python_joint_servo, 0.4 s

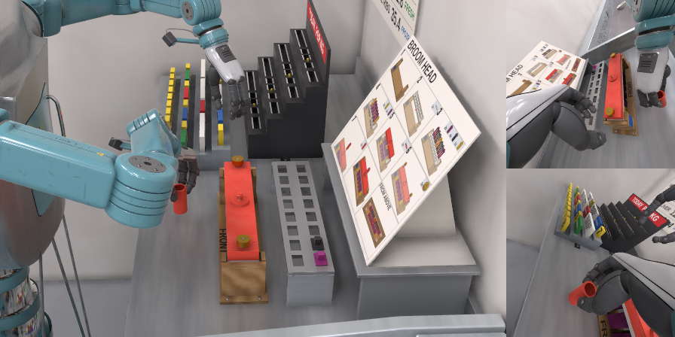R joints 82 16 -101 111 43 -55 51, 384 75 75, 0 0 -100, 55 84 0, 24, tips 15 26 124, 24 65 126, 7 65 125. L joints 86 58 -75 111 86 -60 1, 487 186 213, 0 0 -100, -62 79 0, 40, tips 15 -19 124, 24 -74 125, 6 -74 125. Torso joints 322. Base. Camera 460 -1185 899, 5 85 -52, 100 -5 2
right.servo_j([1.429, 0.277, -1.757, 1.930, 0.751, -0.967, 0.897])
right.gripper.move(0.024)
right.move_thumb(0.015, 0.026, 0.124)
right.move_index(0.024, 0.065, 0.126)
right.move_middle(0.007, 0.065, 0.125)
left.servo_j([1.501, 1.005, -1.316, 1.945, 1.498, -1.052, 0.023])
left.gripper.move(0.040)
left.move_thumb(0.015, -0.019, 0.124)
left.move_index(0.024, -0.074, 0.125)
left.move_middle(0.006, -0.074, 0.125)
torso.move(0.322)
base.move(0.000, 0.000, 0.000)

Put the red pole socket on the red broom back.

right.servo_j([1.645, 0.383, -1.713, 1.873, 1.265, -0.816, 0.368])
right.gripper.move(0.009)
right.move_thumb(0.017, 0.041, 0.120)
right.move_index(0.022, 0.056, 0.123)
right.move_middle(0.007, 0.060, 0.123)
left.servo_j([1.528, 1.008, -1.349, 1.944, 1.507, -1.037, 0.024])
left.move_index(0.023, -0.073, 0.125)
